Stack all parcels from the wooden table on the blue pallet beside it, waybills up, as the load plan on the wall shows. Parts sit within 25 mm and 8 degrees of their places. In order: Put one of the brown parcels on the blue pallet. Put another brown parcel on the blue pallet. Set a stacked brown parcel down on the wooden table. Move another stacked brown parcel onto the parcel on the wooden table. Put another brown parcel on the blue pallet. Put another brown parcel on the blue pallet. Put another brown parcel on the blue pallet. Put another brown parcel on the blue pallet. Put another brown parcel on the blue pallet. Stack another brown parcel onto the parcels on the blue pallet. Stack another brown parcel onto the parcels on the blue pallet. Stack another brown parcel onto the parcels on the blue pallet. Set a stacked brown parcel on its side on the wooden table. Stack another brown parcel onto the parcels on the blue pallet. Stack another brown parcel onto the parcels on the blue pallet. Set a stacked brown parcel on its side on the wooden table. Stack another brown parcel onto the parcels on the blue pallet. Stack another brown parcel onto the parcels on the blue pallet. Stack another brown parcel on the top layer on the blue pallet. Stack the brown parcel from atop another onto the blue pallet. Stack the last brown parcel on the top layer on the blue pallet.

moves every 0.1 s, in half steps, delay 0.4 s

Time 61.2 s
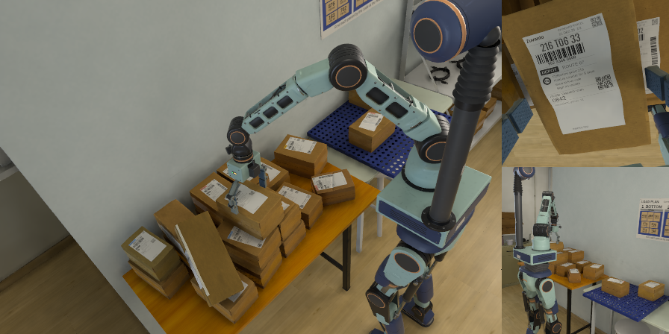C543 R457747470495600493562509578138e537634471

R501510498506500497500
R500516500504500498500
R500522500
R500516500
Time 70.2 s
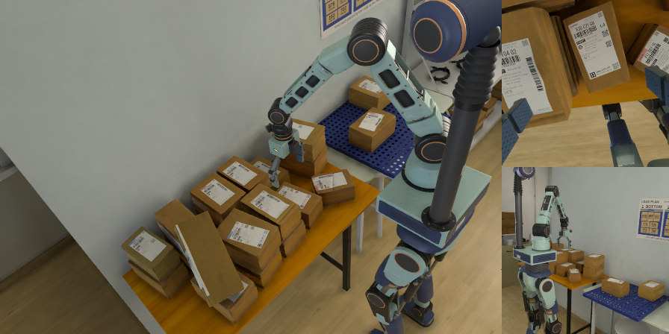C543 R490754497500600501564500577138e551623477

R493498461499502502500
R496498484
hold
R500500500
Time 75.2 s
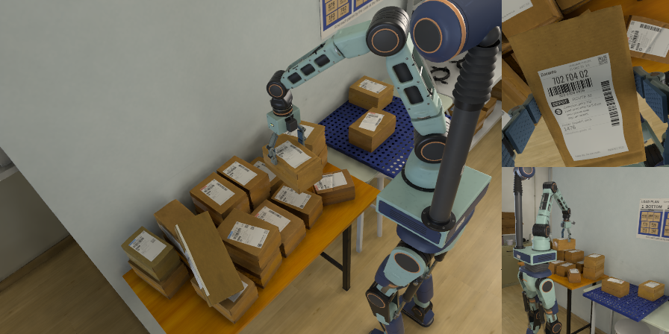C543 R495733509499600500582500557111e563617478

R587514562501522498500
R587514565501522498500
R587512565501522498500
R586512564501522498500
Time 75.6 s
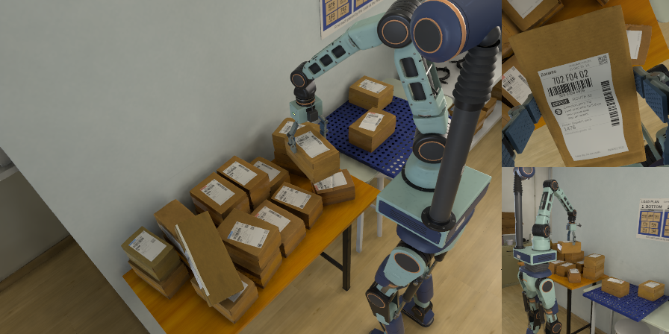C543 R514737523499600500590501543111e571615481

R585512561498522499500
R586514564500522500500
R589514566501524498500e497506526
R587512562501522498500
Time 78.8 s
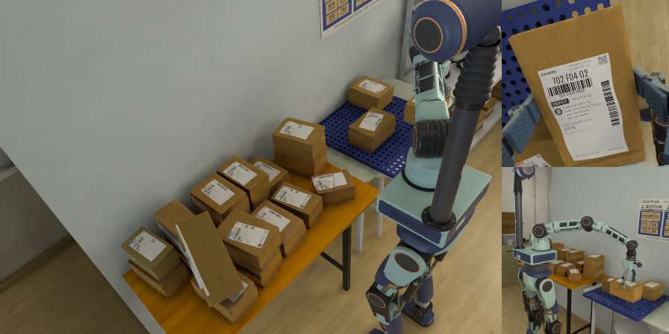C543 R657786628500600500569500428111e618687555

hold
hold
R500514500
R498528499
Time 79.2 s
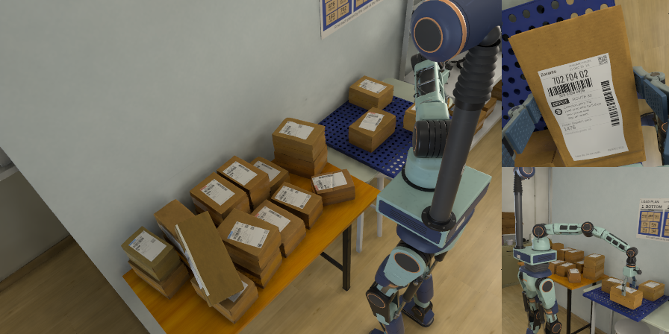C543 R657794628500600500569500427111e620692555

R498534499
R499526502
R500524500
R500520500
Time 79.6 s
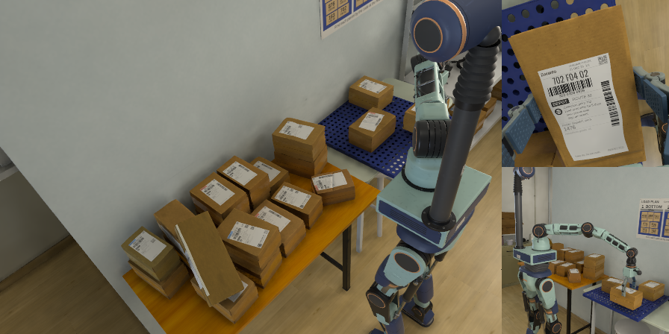C543 R657797628500600500569499427111e620695555

R500510500
hold
hold
R500498500
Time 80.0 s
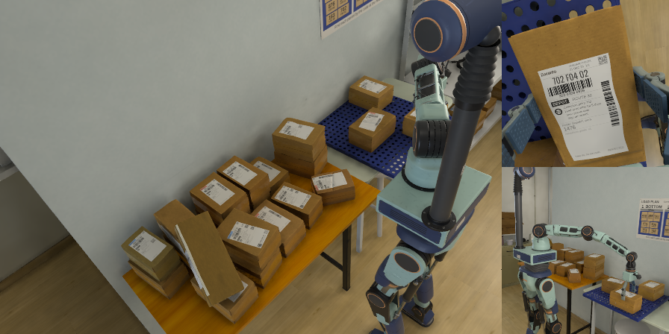C543 R657803628500600500569500428111e621699555

hold
hold
hold
R500500500500500500517
hold
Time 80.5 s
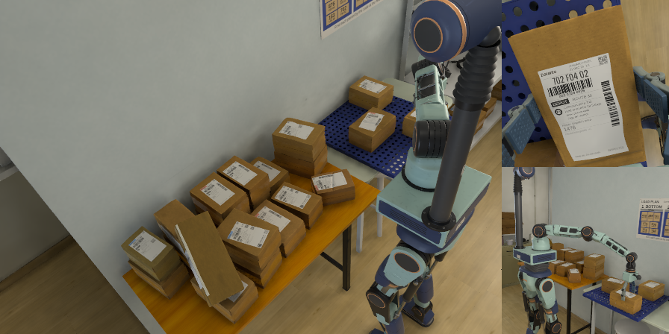C543 R657803628500600500569500427111e621700555

hold
hold
hold
hold
R500494500
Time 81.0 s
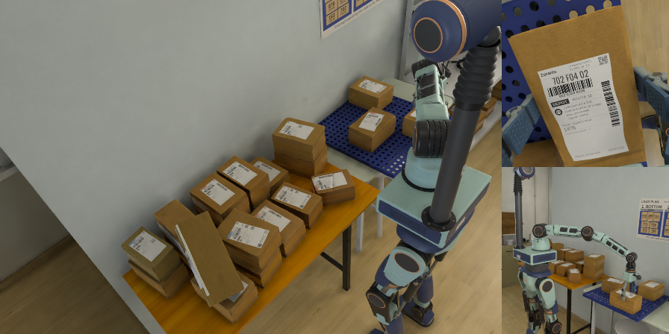C543 R657803628500600500569500427119e621700555

R500478500
R500458500
R501438498
R496426495
R483416490500496500500
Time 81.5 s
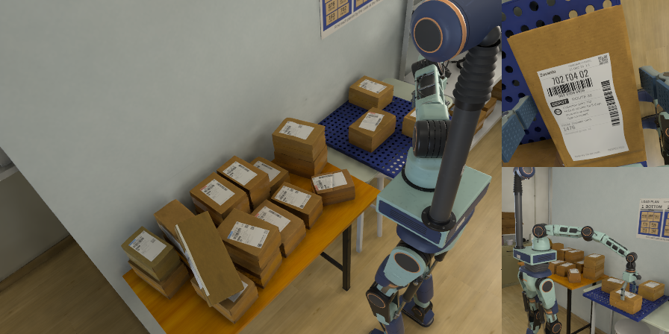C543 R657802628500600500569500427128e621699555

R463418481500492500510
R437438465497488501500
R418460454497482501500
R411474450498480499500
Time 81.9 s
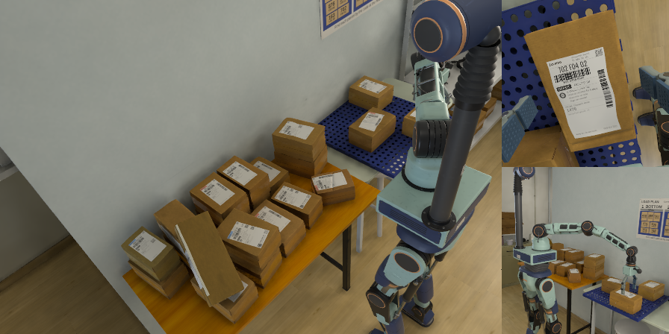C543 R657790628500600500569500427128e619688555

R406480447498480499500
R407486448497480501500
R406488447497478501500
R407488448497480501500
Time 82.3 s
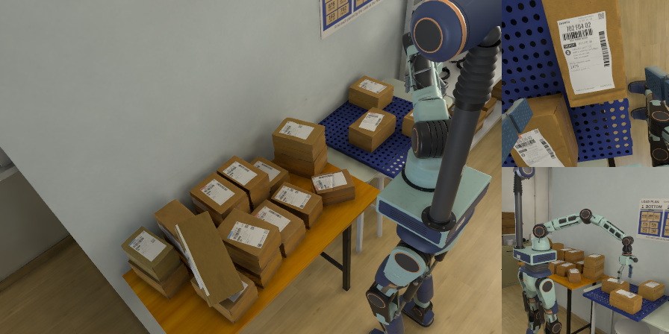C543 R645776621500600501575501434138e607667551

R407488448497480501500e447456464
R407490448497478501500
R407490448498478499500
R407490448500478500500
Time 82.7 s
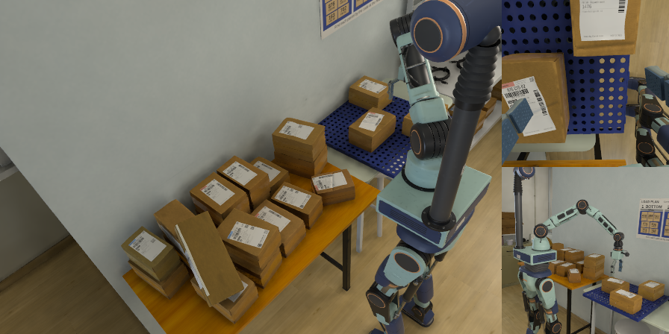C543 R624772610500600501585500447138e594651544

R409488449499478502500
R407488448497478501500
R407490448497478501500
R406490447499478502500
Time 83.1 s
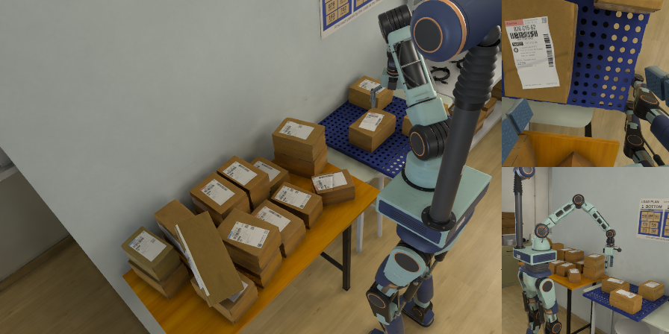C543 R603770598501600501592500462138e583641535

R406488447500478500500
R409488449498478499500
R409490449497478501500
R407490448499478502500
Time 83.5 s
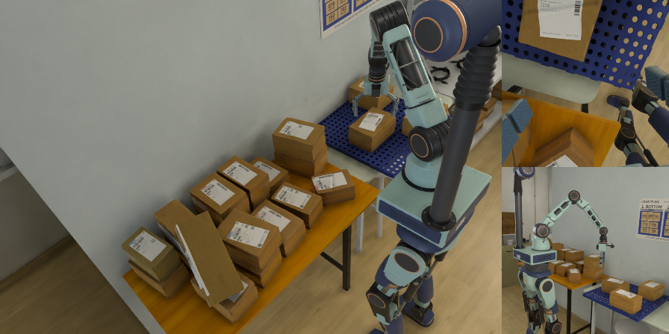C543 R583767587500600500598500478138e575634526

R407488448500478500500
R406488447500476500500
R407490448499476502500
R407488448497478501500
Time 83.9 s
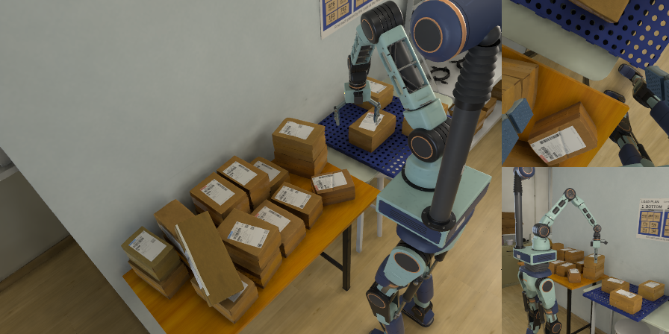C543 R562765576500600500600500495138e568630516

R409488449498478499500
R406490450500478500500
R406490447499478502500
R407488448499478502500
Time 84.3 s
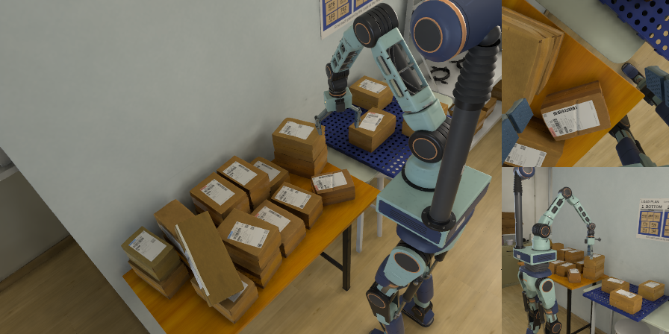C543 R542762564500600501599500513138e562627508

R407488448499478502500
R407490448500478500500
R407490448500478500500
R406488447499478502500e465516473
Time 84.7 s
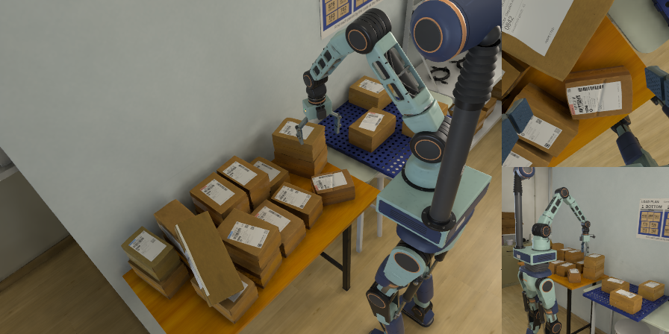C543 R522760553501600500596499529138e555627501

R409488449499478502500
R407488448499478502500
R409490449500480500500
R407490448500480500500
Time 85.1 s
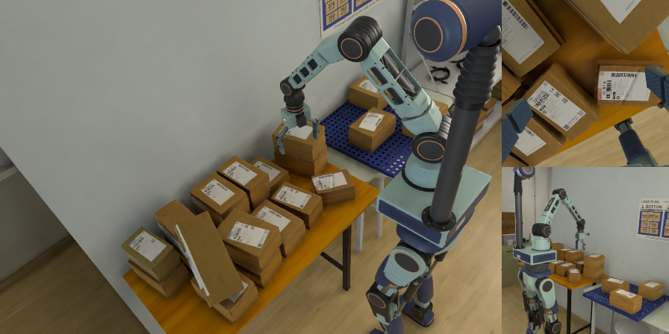C543 R501757541501600500589499545138e549629495

R406490447499480502500
R414490452501482503500
R427490458501484503500
R445492468500488500500
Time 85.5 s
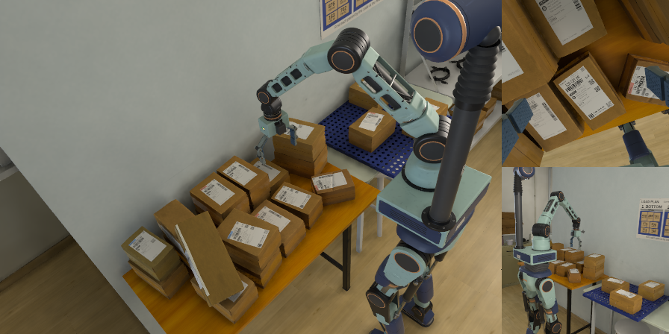C543 R481755530501600500581499559138e540634490

R463496481500492500500
R483500493
R497500498
hold
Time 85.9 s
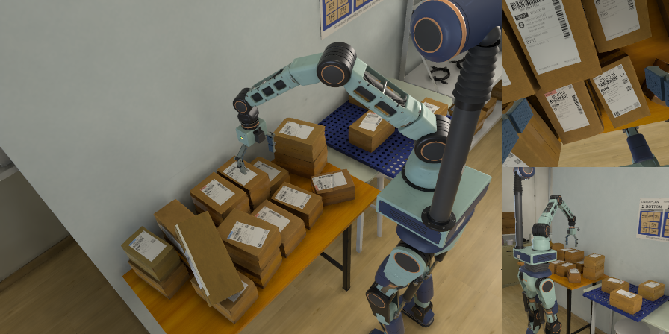C543 R462752519500600500572500570138e532641487

R500500500499500502500
R500500500
R504504498501500498500
R515518490506500494500
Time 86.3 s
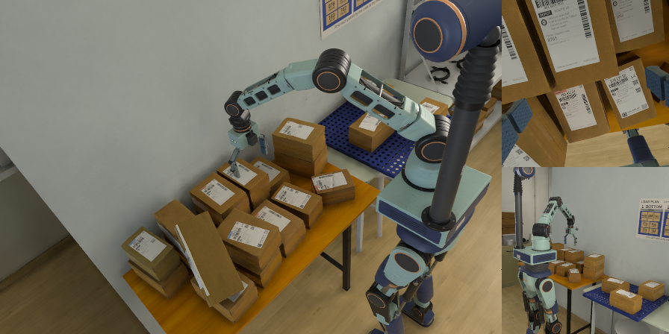C543 R457752517501600500569499572138e530644486

R526536483511500490500
R536548477514500487500
R539556477515500486500
R525552485511500490500
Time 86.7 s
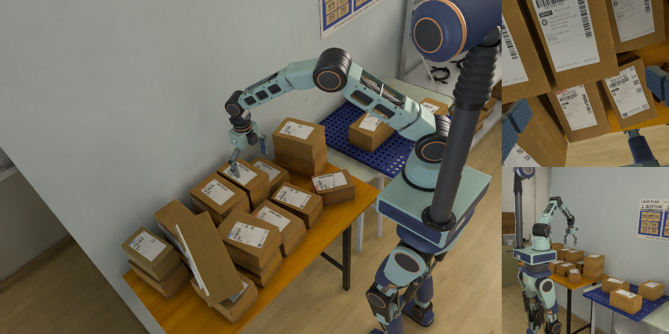C543 R457752517501600500569499572138e530644486

R514550492506500494500
R505548499
R500542500
R490526508
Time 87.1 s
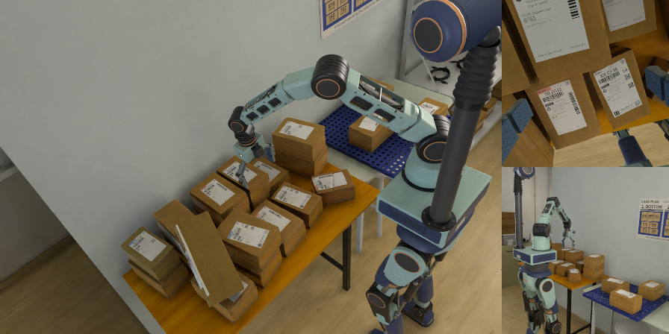C543 R465763512510599511568485572138e526647478

R487514514
R490504517
R496500519
R507500520
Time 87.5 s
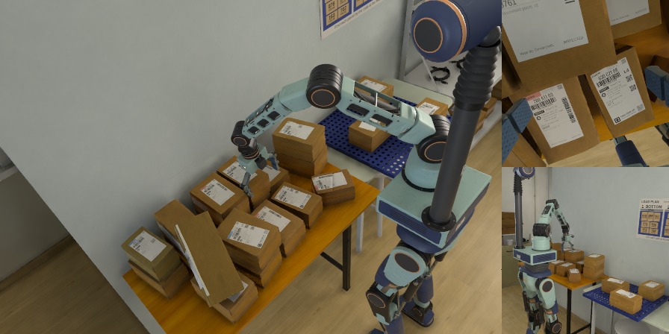C543 R466772511512598512568483571138e523651478

R514500520
R517500522
R516500516
R508500510
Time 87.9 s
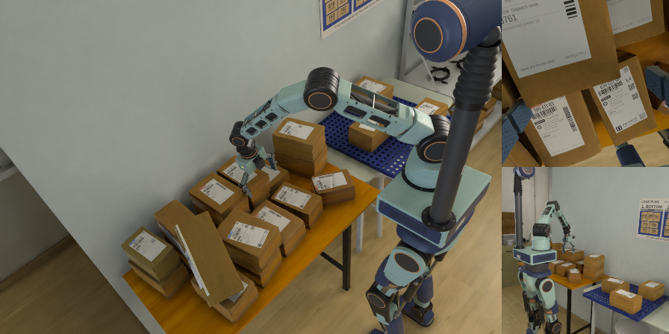C543 R464774514512599512568483572138e522653480

hold
hold
R499486497
R496468495
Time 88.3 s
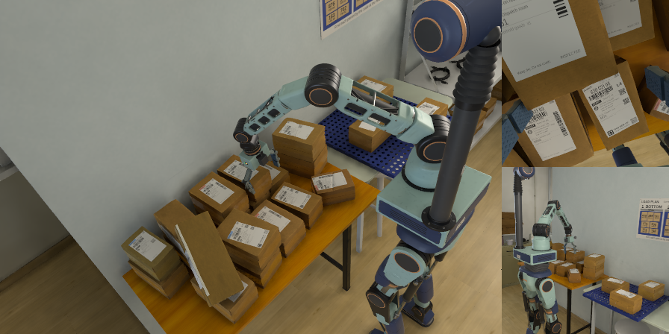C543 R467774519512599512568483572138e523652482

R495444497
R493430500498498503500
R481428505489492510500
R471440511482486515500
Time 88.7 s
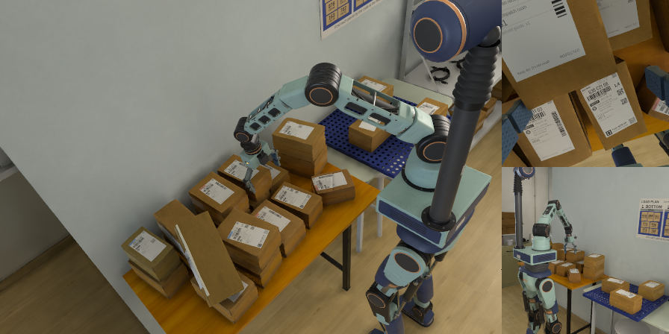C543 R468773519512599512568483571138e524651482

R472454512483486513500
R480472507488490509500
R488486500
hold
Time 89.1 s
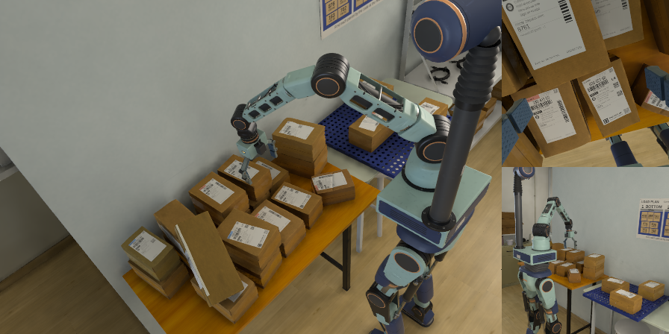C543 R465759519508599509566488574138e529644483

R500500500
hold
R503502499
R512514495504500498500
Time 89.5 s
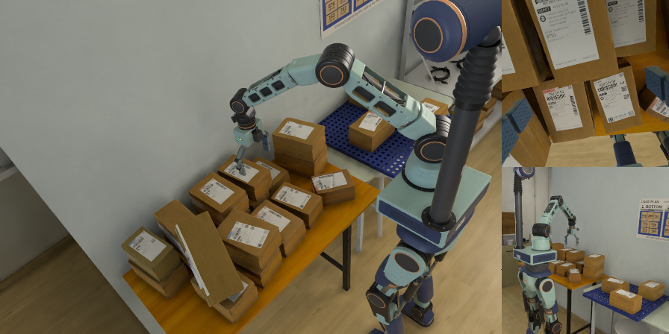C543 R461752520500600501561499579138e532642489

R521528492510500492500
R530544485514500487500
R536556482517500487500
R529552487515500490500
R517546494508500493500
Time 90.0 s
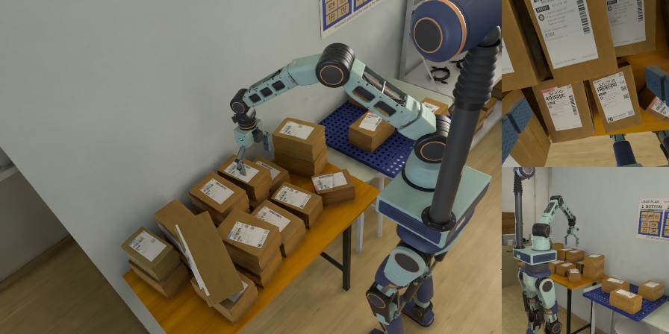C543 R462753520501600501561498579138e532642488

R507544500
R502544501
R494532503
R490522508
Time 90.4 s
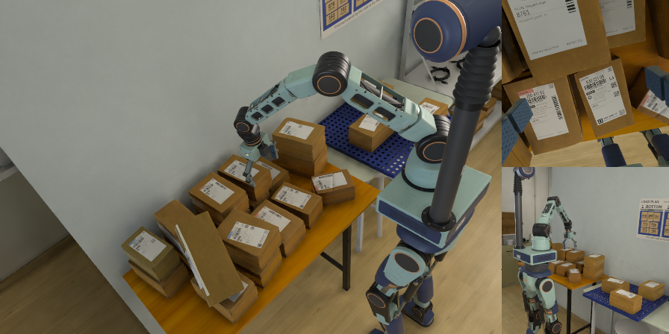C543 R468764517510599512560484578138e529644481

R487510514
R490502517
R499498518
R509500517
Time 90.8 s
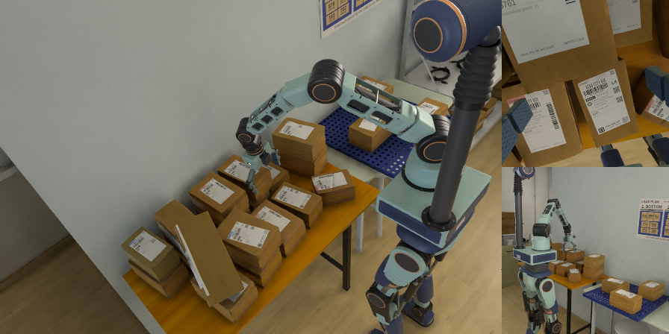C543 R469773517511598514560482578138e525649481

hold
hold
hold
R498486499
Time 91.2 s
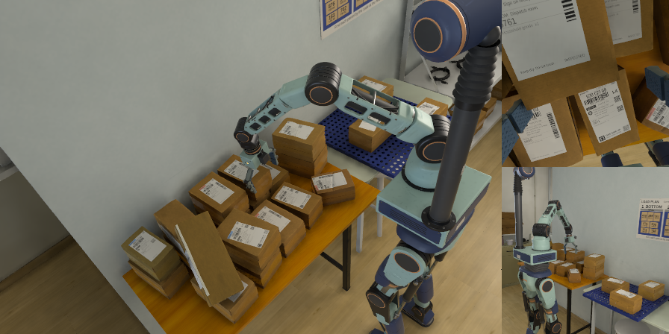C543 R467774520511599513560483578138e524651483

R498468496
R498448496
R496436500496498502500
R481430505489496507500
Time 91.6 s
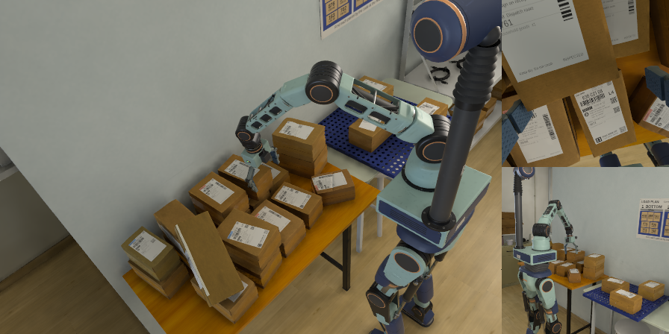C543 R468774522511599513560483578138e524651484

R469434510481494512500
R472452509481496512500
R481470505487496511500
R488486500
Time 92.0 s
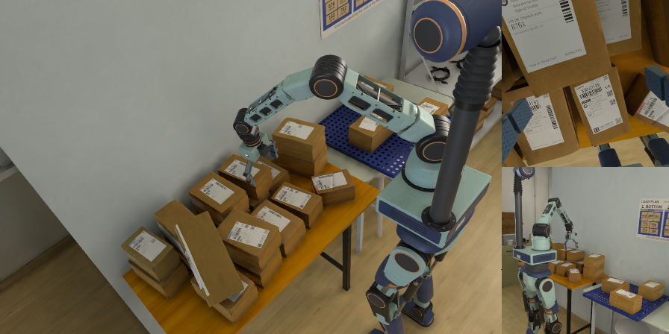C543 R467764521510599513560484579138e528646483

R496494500497500501500
hold
hold
R488512509500500500485
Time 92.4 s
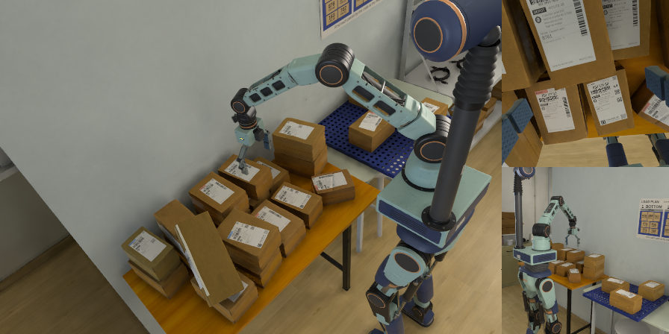C543 R462753523501600501558499582138e533642490

R475524520
R459538531
R450546538
R455554534
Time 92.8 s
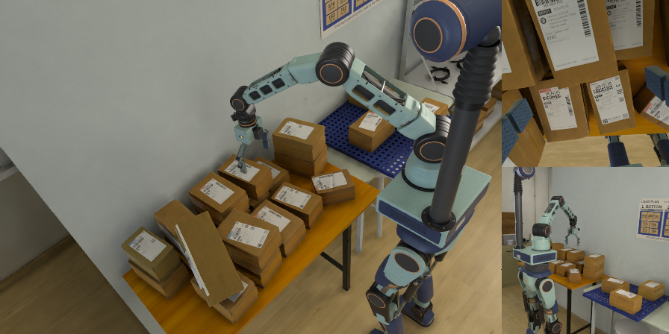C543 R461752523500600500558500582138e533642491

R467554525
R483550513
R494548503
R498542499
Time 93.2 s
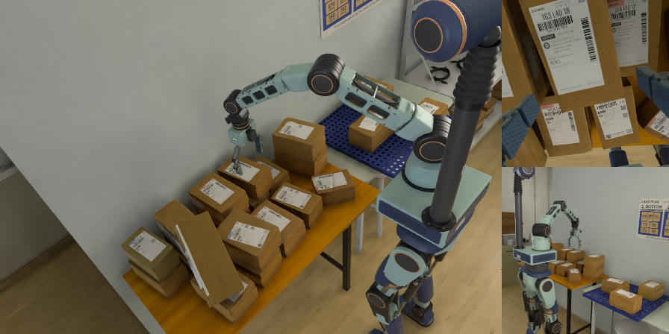C543 R453759529501600500558500582123e526654496

R498534499
R498516499
hold
hold
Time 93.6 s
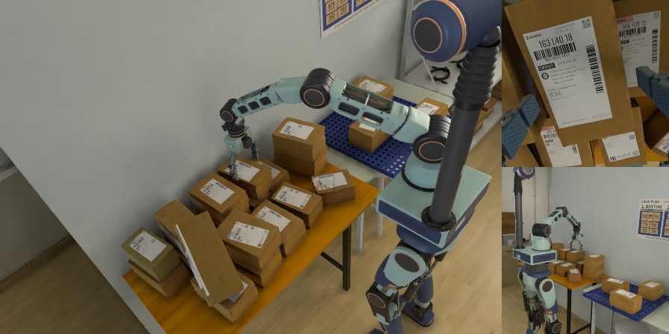C543 R449771532501600500558500582123e521665499

R500500500500502500481
hold
hold
hold
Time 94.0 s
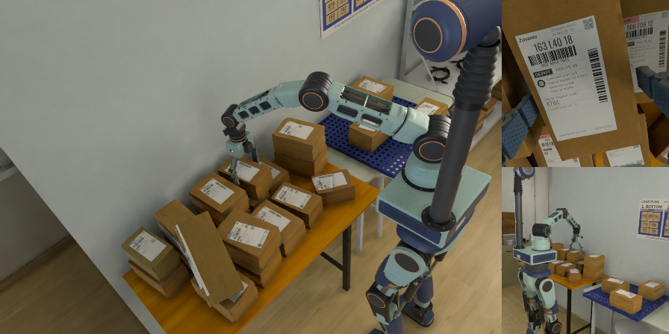C543 R448775532501600500558500582123e520668499

hold
hold
R502502501502500501494
hold
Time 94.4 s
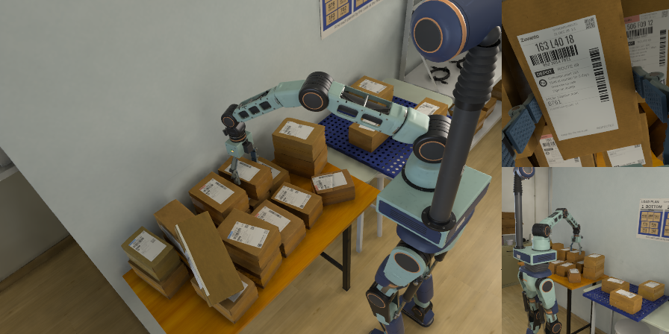C543 R448775532500600500558500581110e520668499

hold
R500502500
hold
hold
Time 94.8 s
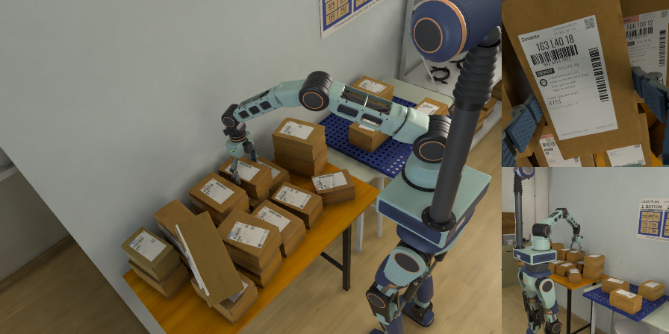C543 R448775532500600500558500581108e520667499

R500484500
R500464500
R498432499
R500412500
R507398504500502500500
R521402508498504499500
